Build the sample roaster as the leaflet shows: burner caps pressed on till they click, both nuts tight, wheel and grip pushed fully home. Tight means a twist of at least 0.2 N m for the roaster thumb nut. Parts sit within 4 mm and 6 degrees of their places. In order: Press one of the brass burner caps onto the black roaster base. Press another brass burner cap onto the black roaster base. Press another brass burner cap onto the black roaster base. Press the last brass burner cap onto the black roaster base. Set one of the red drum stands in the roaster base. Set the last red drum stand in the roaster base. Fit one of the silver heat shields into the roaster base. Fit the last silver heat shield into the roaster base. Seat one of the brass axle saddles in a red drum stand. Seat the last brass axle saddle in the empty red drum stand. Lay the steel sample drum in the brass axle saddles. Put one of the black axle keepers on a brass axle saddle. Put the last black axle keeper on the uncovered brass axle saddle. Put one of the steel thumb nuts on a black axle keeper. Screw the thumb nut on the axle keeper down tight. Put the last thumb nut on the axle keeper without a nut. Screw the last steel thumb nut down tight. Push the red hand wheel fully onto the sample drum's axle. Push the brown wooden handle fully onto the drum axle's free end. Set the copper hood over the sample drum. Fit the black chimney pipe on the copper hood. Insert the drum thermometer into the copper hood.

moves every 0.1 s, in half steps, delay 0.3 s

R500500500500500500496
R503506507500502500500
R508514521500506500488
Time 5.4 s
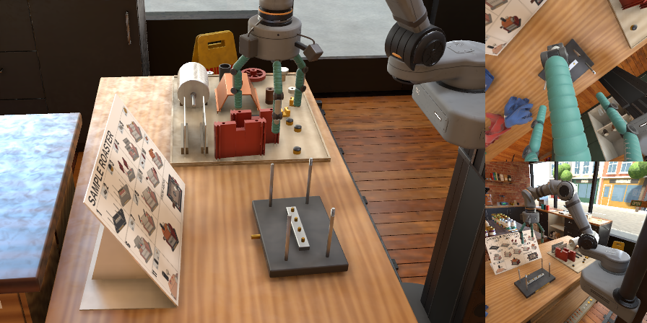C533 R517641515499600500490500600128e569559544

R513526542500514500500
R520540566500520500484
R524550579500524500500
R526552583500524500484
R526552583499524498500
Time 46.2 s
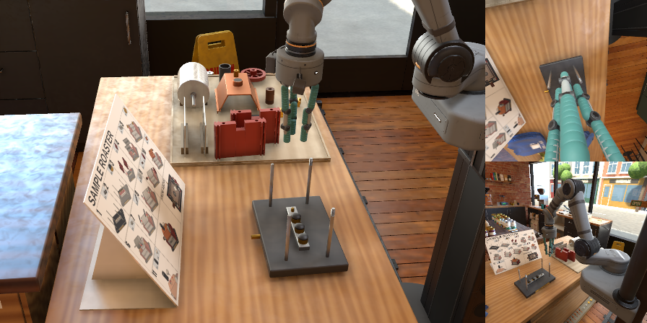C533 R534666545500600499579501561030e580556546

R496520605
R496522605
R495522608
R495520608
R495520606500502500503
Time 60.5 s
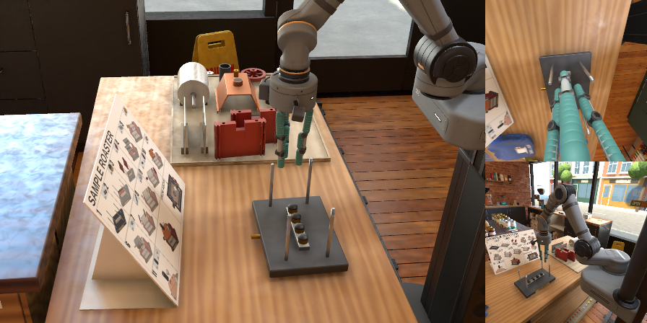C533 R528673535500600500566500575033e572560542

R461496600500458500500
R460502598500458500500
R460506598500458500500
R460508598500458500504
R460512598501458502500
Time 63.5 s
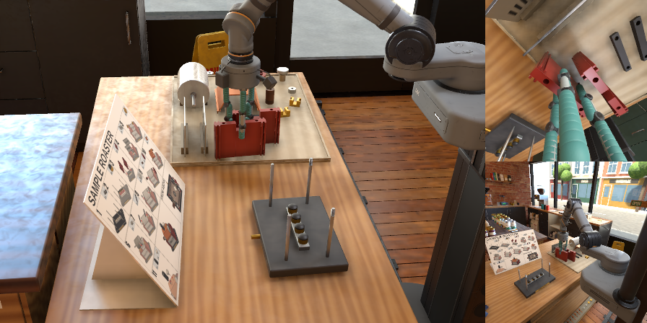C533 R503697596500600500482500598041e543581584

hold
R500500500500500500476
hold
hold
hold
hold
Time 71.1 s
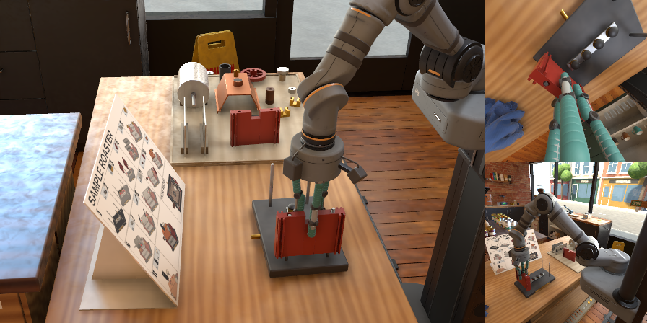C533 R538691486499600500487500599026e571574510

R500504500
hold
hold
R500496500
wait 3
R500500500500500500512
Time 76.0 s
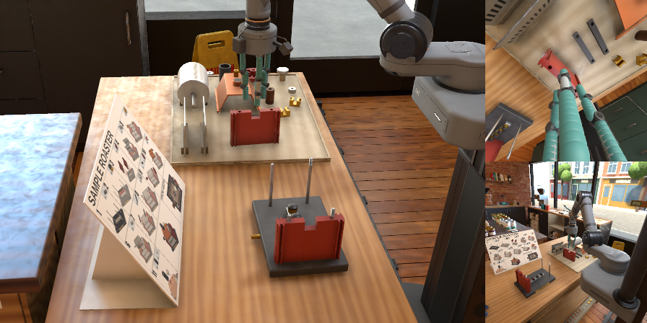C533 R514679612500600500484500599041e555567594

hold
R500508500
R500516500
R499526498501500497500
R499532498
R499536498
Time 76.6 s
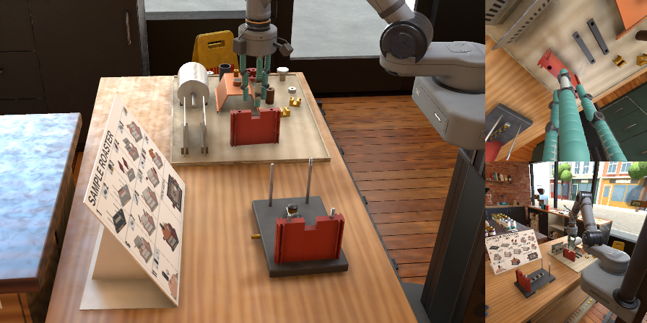C533 R514681612500600500484500599041e555568594

R500536500
R501534502
R500534500
R500532500
R500530500
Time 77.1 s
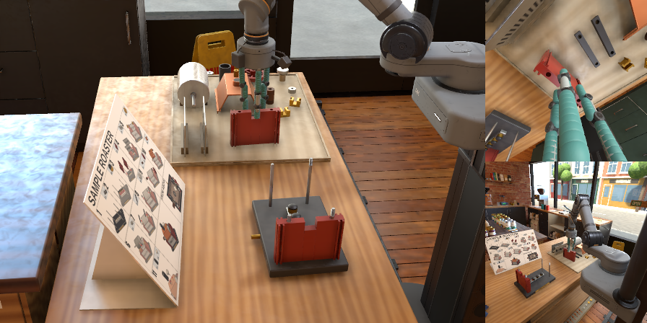C533 R514689612501600500484500599041e551573595

R500522500
R500514500
hold
hold
hold
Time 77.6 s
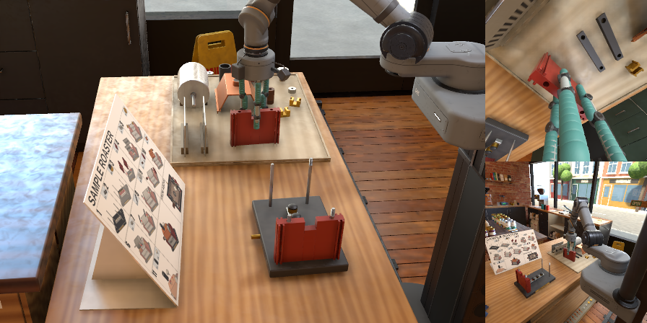C533 R514697612501600500484500599041e547578597

R500500500500500500476
hold
hold
hold
hold
hold
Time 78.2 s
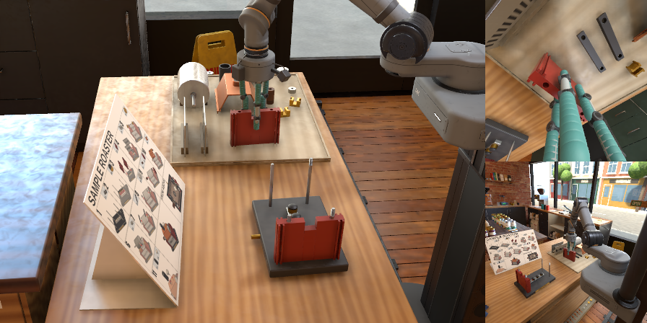C533 R514698612501600500484500599029e547578597

hold
hold
R500490500
R501480497
R505464478
R510452456
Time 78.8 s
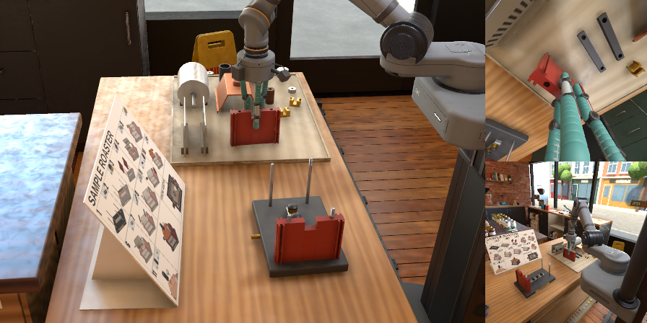C533 R514698612501600500484500599026e547577597

R516440431
R521438413
R522442406e539460422
R523446403499502498500
R521448404
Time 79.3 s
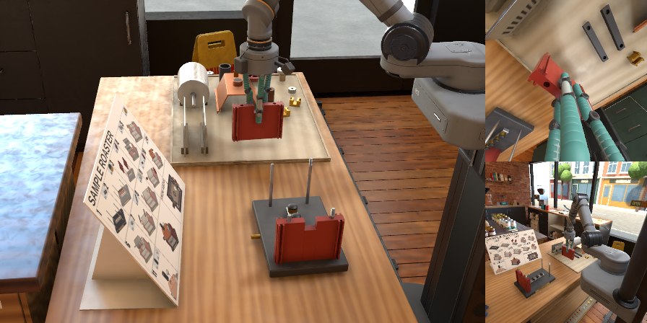C533 R517686601500600501484499599026e554567585

R521448404
R523448403
R523448403
R522450401498502501500
R522452401
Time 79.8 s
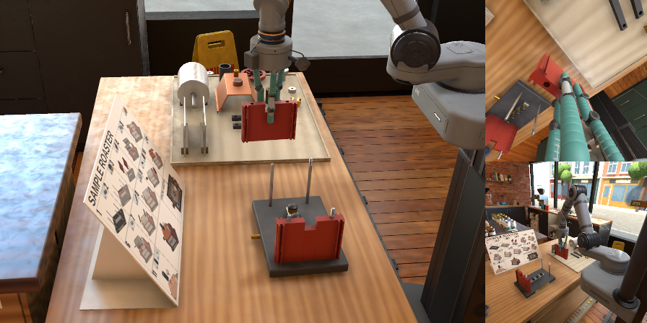C533 R523672574500600501485499599026e567558565

R523452403
R521454404
R519464414
R515474429500500500500
R510494456
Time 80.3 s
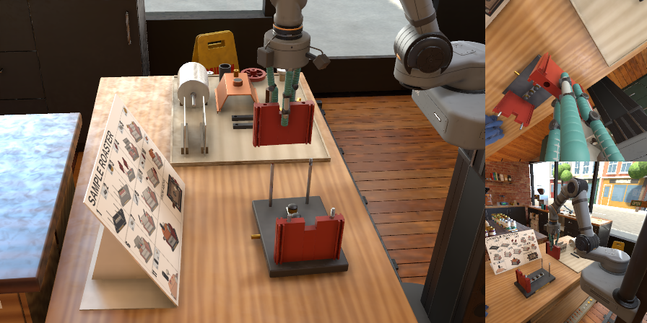C533 R529659547500600500486500599026e579554550

R503510479
R502514495
R500508500
hold
hold
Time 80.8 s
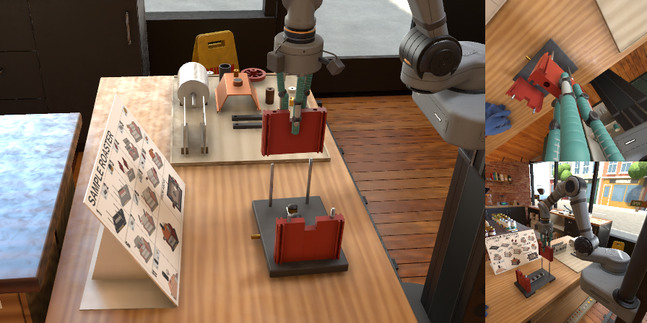C533 R532657533500600501486499599026e581554545

hold
R503498501500502500500
R505500502
R505502502
R503504501
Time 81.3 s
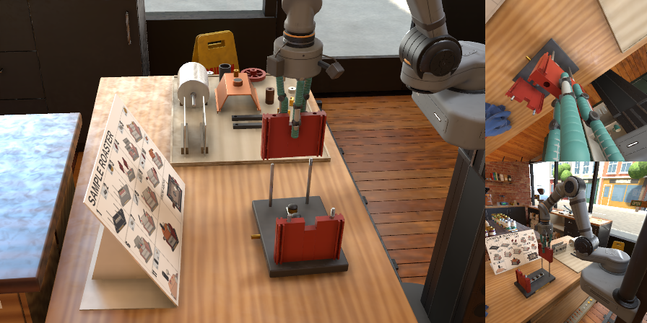C533 R532658533500600500487500599026e581554545

R500506500
R500508500
R500508500
R503508501
R503508501
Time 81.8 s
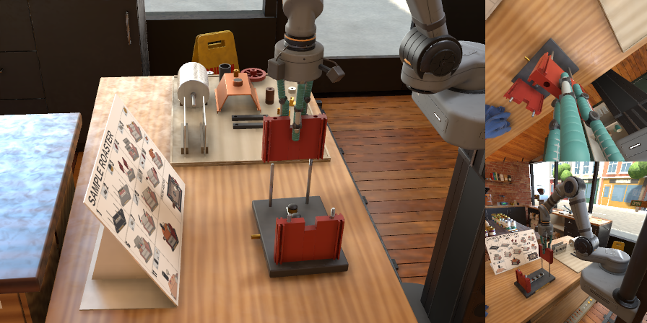C533 R532661533500600500487500599026e580554544

R500506500
R500506500
R500508500
R500508500
R503506501
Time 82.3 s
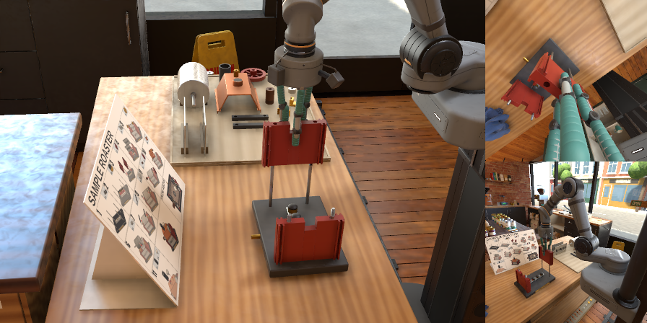C533 R532664533500600500487500599026e578555544

R503506501
hold
R500498500
hold
hold
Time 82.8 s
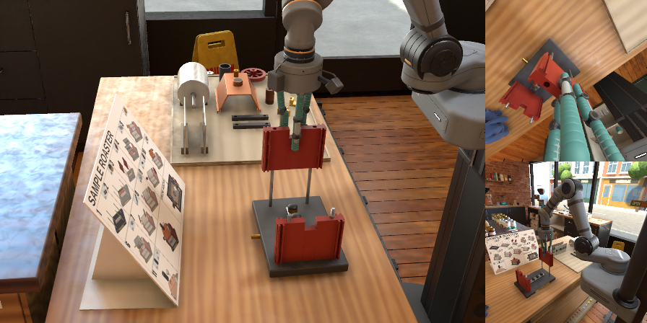C533 R532667533500600500487500599026e577556543

R500508500
R500524500
R500542500
R500552500
R501558502
R503556501
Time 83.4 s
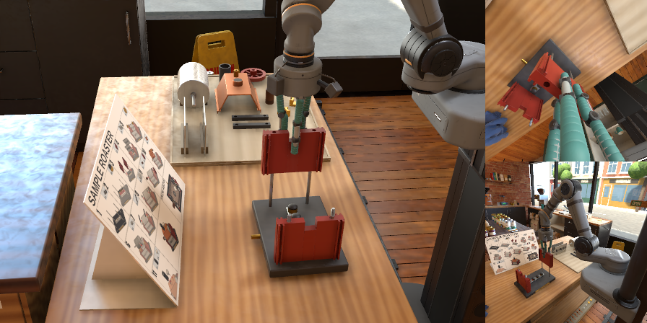C533 R532671533500600500487500599026e573558542

R503554501
R500548500
R500534500
R500520500
R501510502
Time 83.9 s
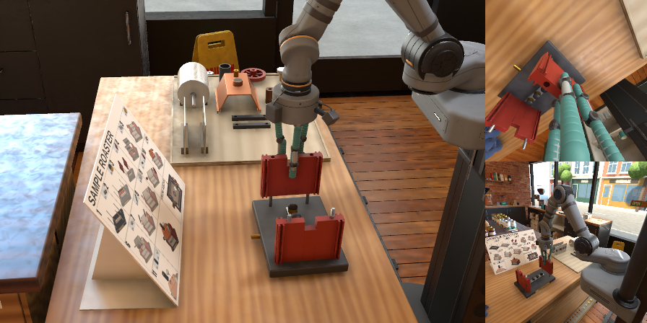C533 R532688533500600500487500599026e562565540

R501508502
R501504502
hold
hold
R500496500
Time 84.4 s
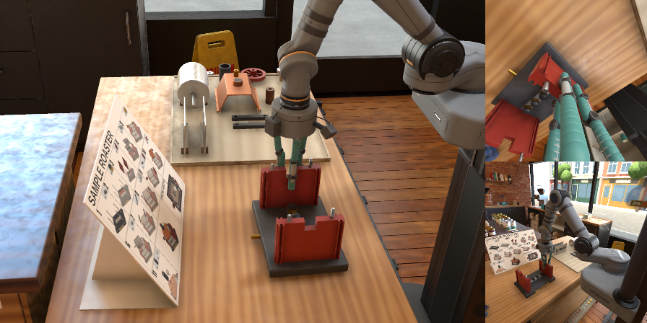C533 R532693533500600500487500599026e560568539

hold
hold
hold
R500500500500500500512
hold
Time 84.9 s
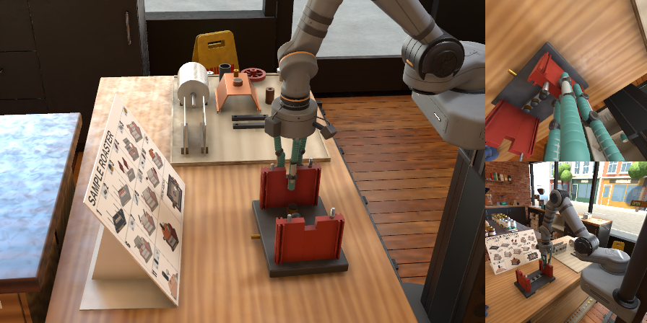C533 R532693533500600500487500599026e560568539

hold
hold
hold
hold
R500498500
R501492502
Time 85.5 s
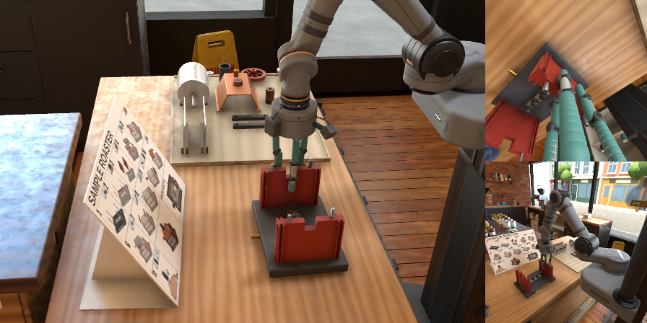C533 R532693533500600500487500599038e560568539

R501480502
R503466501
R502456499
R500450500
R494452507499496498500
R480458529499486498500
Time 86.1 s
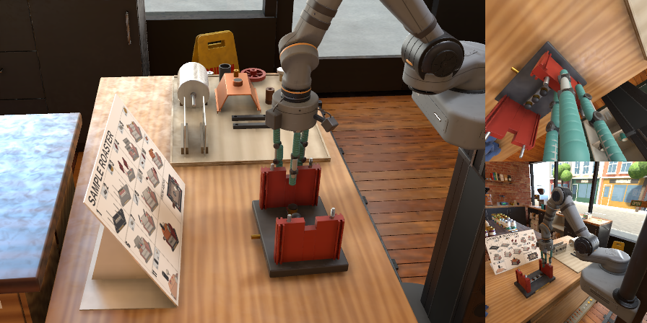C533 R532686533500600500487500599038e564564540

R465466552500474500500
R452478571499462498500
R443486582499454498500
R442492584500454500500
R442496584498454501500
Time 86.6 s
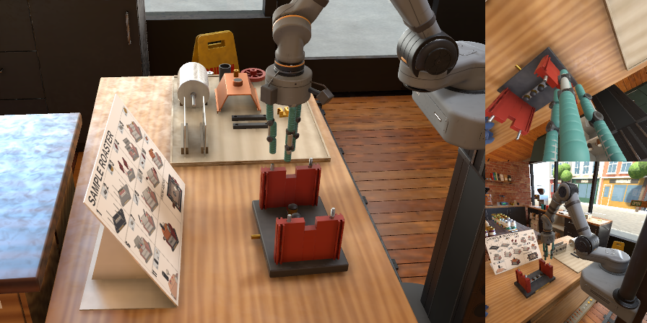C533 R525676543500600500468500595038e566560549

R442498584498454501500
R443500586501454502500
R443500586501452502500
R442502584499452503500
R442502584499454503500
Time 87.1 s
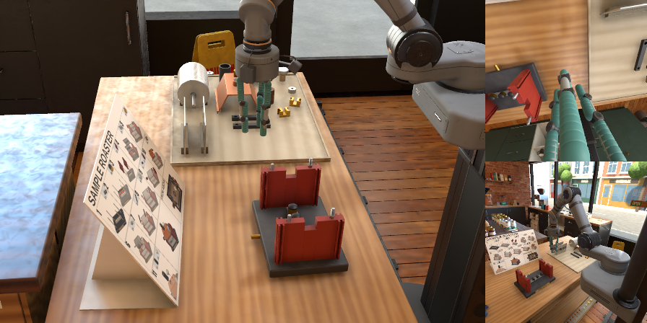C533 R509674567501600500430501572038e555564566

R442504584498454501500
R442504584498454501500
R441506585499454503500
R441508585502452504500
R445508581502456504497
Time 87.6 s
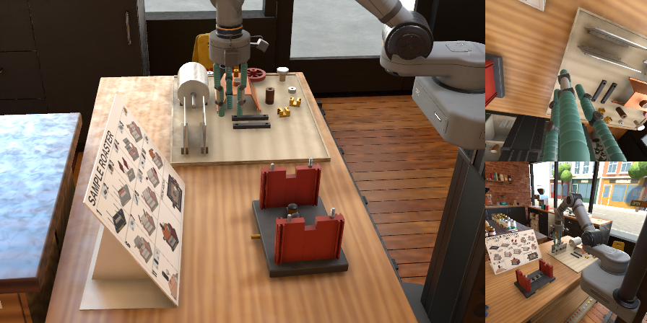C533 R494675591501600499406501534038e545575583

R453510569499462503500
R461514554499470503500
R474518534499480503500
R485516516501490502500
R494512505
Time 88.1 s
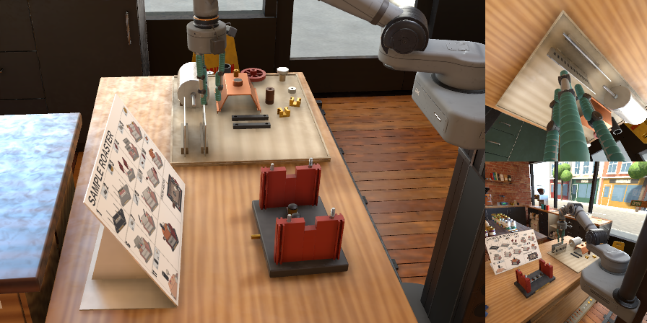C533 R480678611501600499400501497035e536592598

R496508502
R498504501
hold
hold
R497506499501500502500
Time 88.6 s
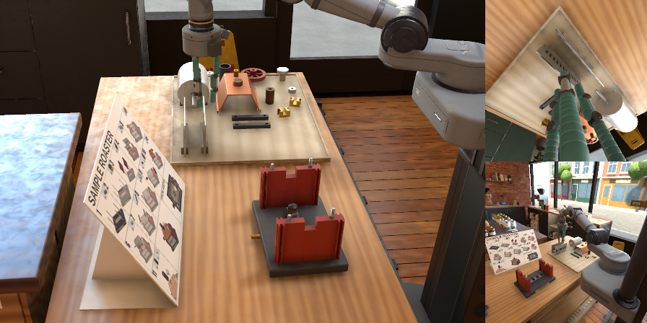C533 R479681613501600500400501492035e534597599

R496516497501498502500
R495524498
R495530498
R495534498
R497534499
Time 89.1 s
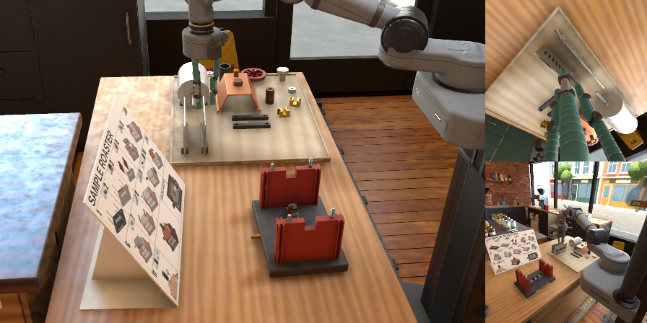C533 R478684613500600500400500491035e534598599

R500534500
R500530500
R500522500
R500512500
hold
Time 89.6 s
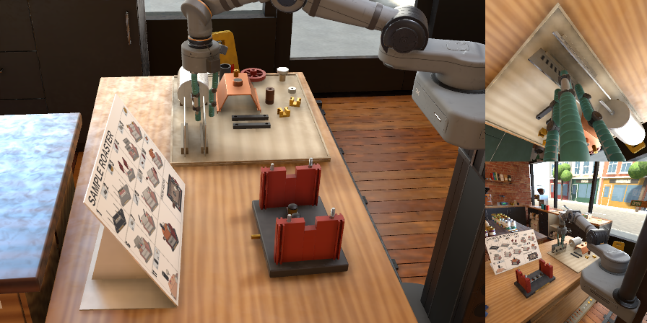C533 R477693613500600500400500491035e532603599

R500502500
hold
R500500500501498502465
hold
R498498501500500500500
hold
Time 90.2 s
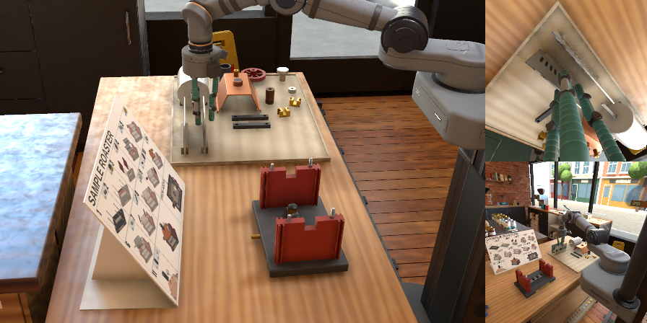C533 R477695613500600500400500491035e532603599

hold
hold
hold
R500500500
hold
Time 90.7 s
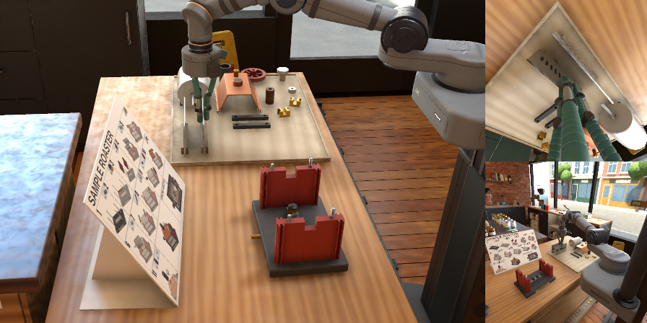C533 R477695613499600500400499491009e532603599

hold
R500492500
R500480500
R501464497
R506452493
R519446474
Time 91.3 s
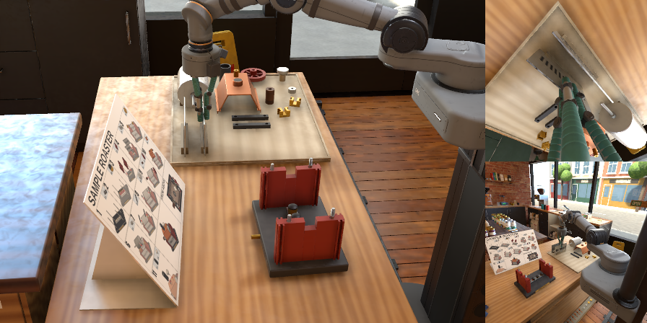C533 R477694613500600500400500491008e532603599

R534446451
R548448433
R557452423
R559456419499498498500
R559460419
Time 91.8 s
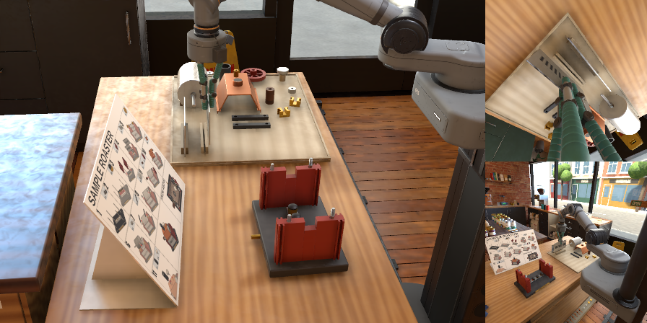C533 R484679603498600500400498491008e539584593

R559462419
R559464419e546454443
R560466417
R559466415500498496500
R560466417
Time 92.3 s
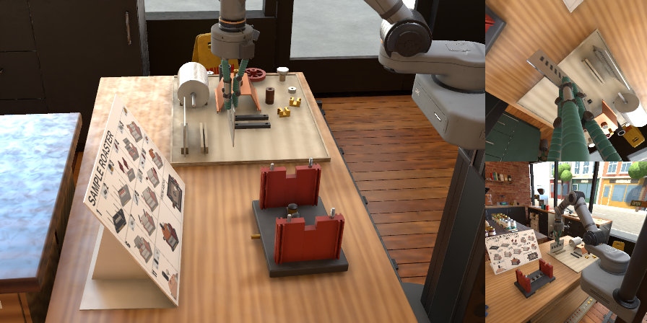C533 R498669583498600500401498490008e550568581

R559466419
R558466417
R559468415499498498500
R559468415
R558468417
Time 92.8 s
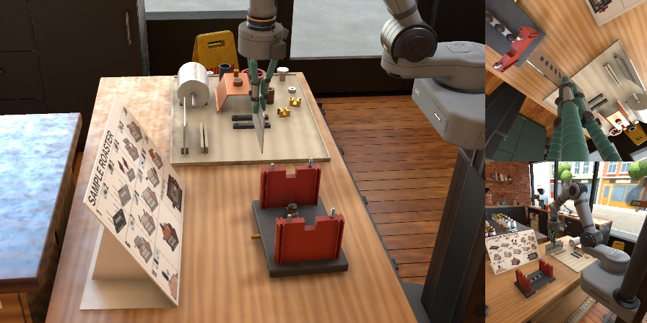C533 R517659558499600500401499489008e568556564

R560470417
R560474417499498498500
R559480415
R561486414
R559498415
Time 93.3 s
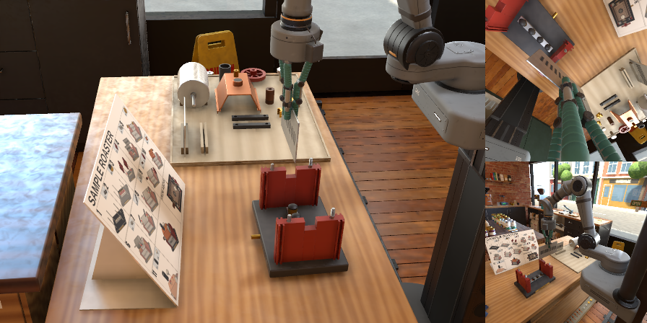C533 R533651535498600500401498488008e583552555

R558514420500498500500
R544536438500498500500
R528550460
R510544484
R501532497
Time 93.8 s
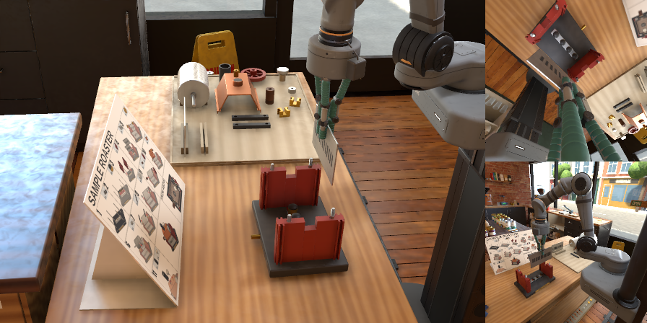C533 R549653513498600500401498487008e591551544

R501520502
R501512502
hold
R498502501
hold
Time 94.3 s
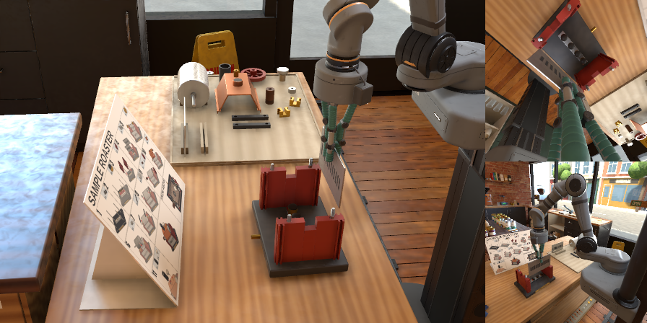C533 R550662511499600499401499487008e588552540

hold
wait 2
R501502497501500497500
R500504496
R498508496
R500510500
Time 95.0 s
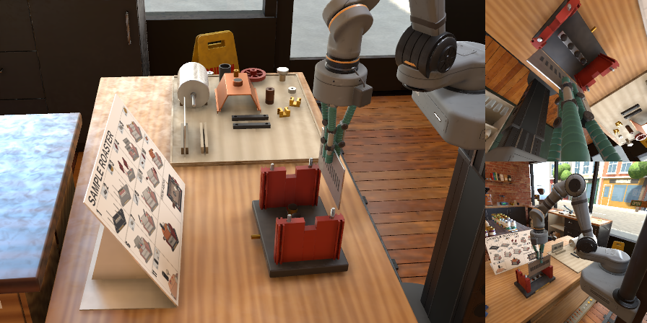C533 R550662511499600499401499487008e588552540

R501510502
R500508500
R500508500
R500508500
R500508500
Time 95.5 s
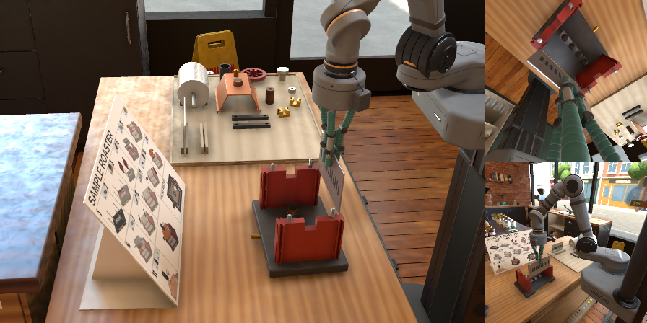C533 R550665510500600500401500487008e586553538

R500506500
hold
R501500502
hold
R500500500
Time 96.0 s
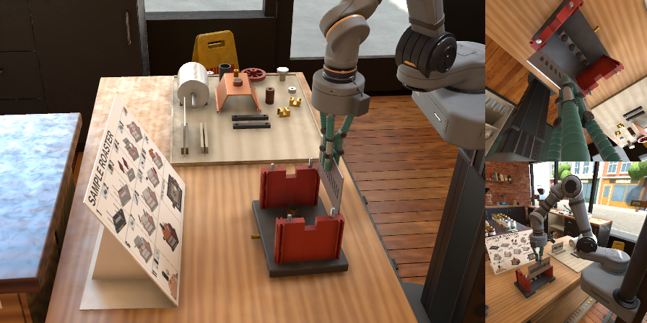C533 R550667510500600500401500487008e584554537

R500502500
R500514500
R500530500
R500550500
R500566500
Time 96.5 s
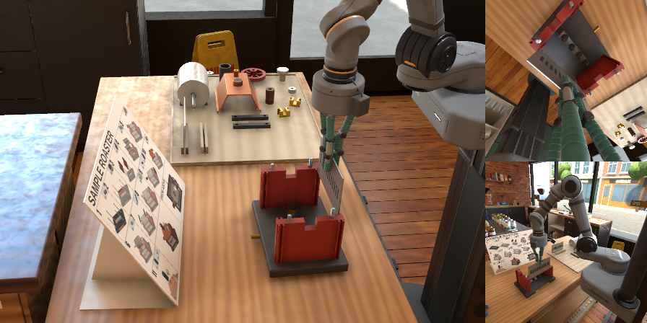C533 R550668510500600500401500487008e584554537

R500572500
R500566500
R501548502
R501528502
R501516502
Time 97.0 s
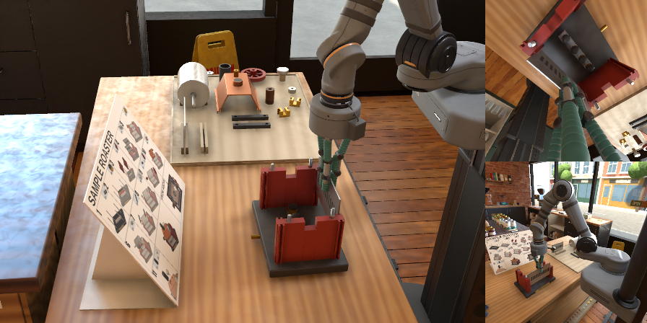C533 R550684510500600500401500487008e573561528

R500510500
R500506500
hold
hold
R500502500500500500512
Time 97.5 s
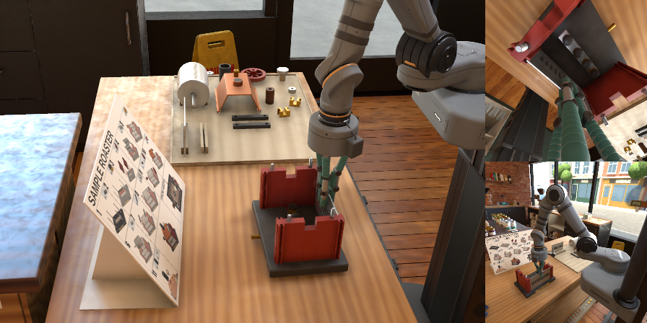C533 R550691510500600500401500487008e570564526

hold
hold
hold
hold
hold
R500494500
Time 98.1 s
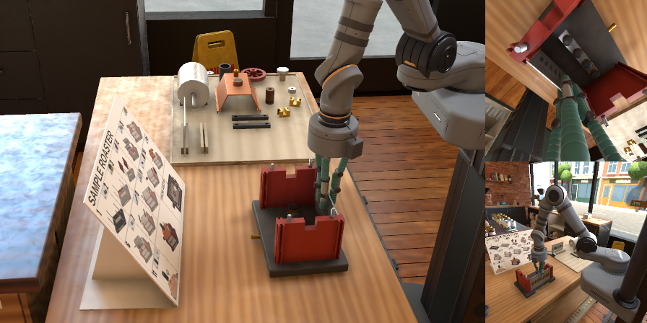C533 R550691510500600500401500487020e570564526

R500486500
R500476500
R500464500
R499452498
R499446498
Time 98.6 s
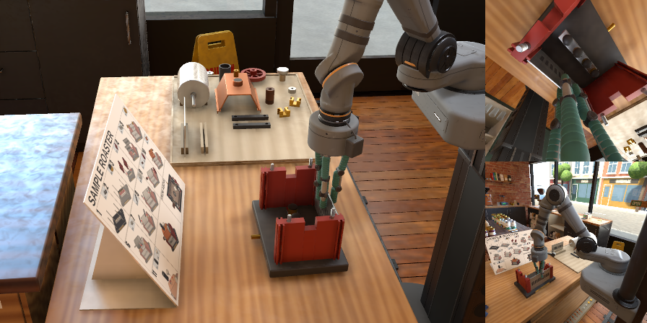C533 R550689510500600500401500487020e572562528

R500446500
R500444500
R500450500e532482516
R500468500
R501484497
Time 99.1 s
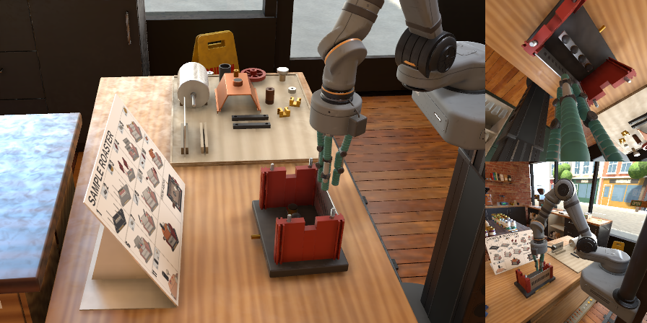C533 R550675510500600499401500487020e581556535

R500494500
hold
hold
hold
B500497500
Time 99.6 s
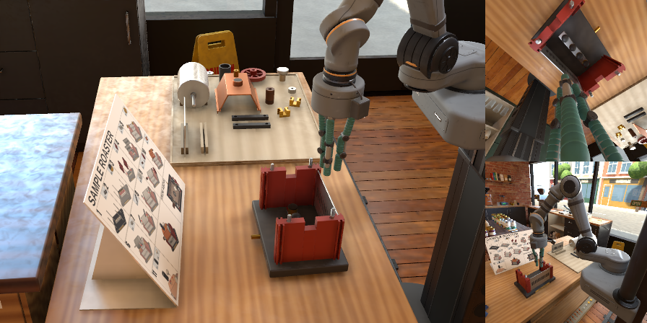C533 R550668510500600500401500487020e584554536

B500488500
B500475500
B500462500
B500451500
B500443500
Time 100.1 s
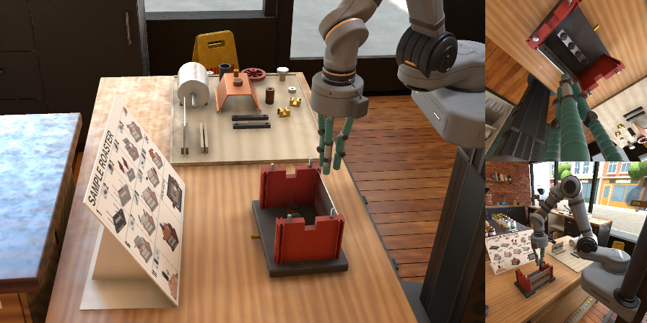C533 R550669514500600500401500487020e583554541

B500440501
B500440501
B500444500
B500451500
B500462500
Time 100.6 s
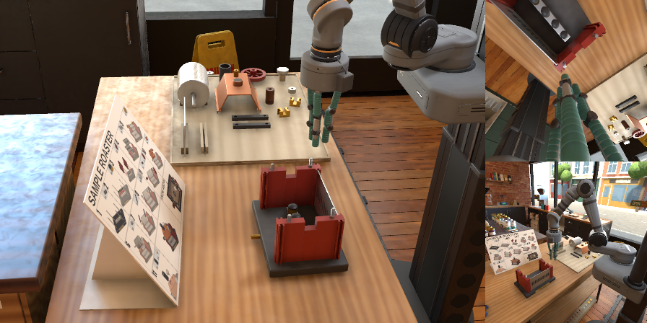C533 R547668546500600500401500487020e581554572

B500475500
B500488500
hold
hold
hold
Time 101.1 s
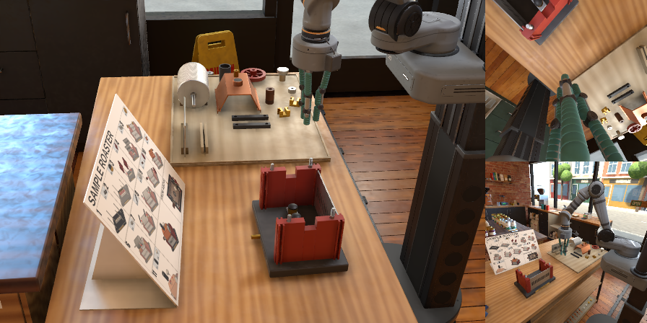C533 R545668565500600499401500487020e579554590

hold
hold
hold
hold
R486502509
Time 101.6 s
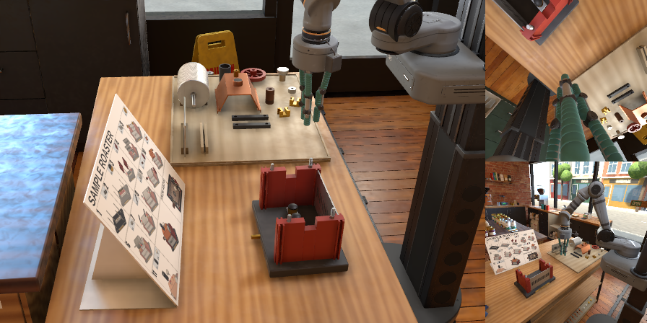C533 R545668564500600500401500487020e579554590

R467502520500500500503
R443504533
R424506544500502500503
R415508550
R412508552500502500500
